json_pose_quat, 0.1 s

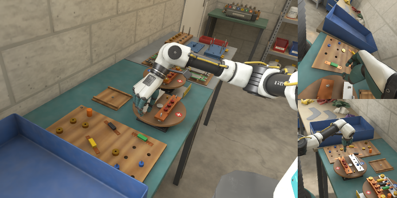R 404 -392 104, 0 -1 -100, 46 89 -1, 11, tips 15 28 124, 15 66 125, 6 42 73, -10 40 66, -21 39 59. Base. Camera 252 235 598, 19 -81 -56, -95 -30 12
{"arm": {"position": [0.404, -0.392, 0.104], "rotation": [0.001, -0.234, -0.972, 0.004], "gripper": 0.011, "thumb": [0.015, 0.028, 0.124], "index": [0.015, 0.066, 0.125], "middle": [0.006, 0.042, 0.073], "ring": [-0.010, 0.040, 0.066], "little": [-0.021, 0.039, 0.059]}, "base": [0.000, 0.000, 0.000]}

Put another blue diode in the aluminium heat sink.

{"arm": {"position": [0.391, -0.343, 0.092], "rotation": [0.000, -0.243, -0.970, 0.001], "middle": [0.006, 0.043, 0.073]}}
